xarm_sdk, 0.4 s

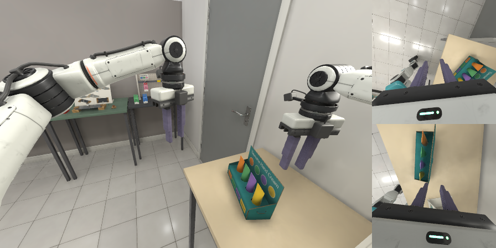R 592 -123 1097, 0 0 -100, 45 -89 0, 40. L 500 245 1157, 0 1 -100, 93 -37 0, 40. Base. Camera 153 39 1396, 81 38 -44, 43 -90 0
right.set_servo_cartesian([592.3, -123.1, 1096.7, 179.9, 0.1, 26.5])
right.set_gripper_position(266)
left.set_servo_cartesian([500.2, 245.1, 1157.5, -179.9, -0.5, 68.5])
left.set_gripper_position(267)
base.move(0.0, 0.0, 0.0)

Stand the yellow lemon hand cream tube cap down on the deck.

finish()
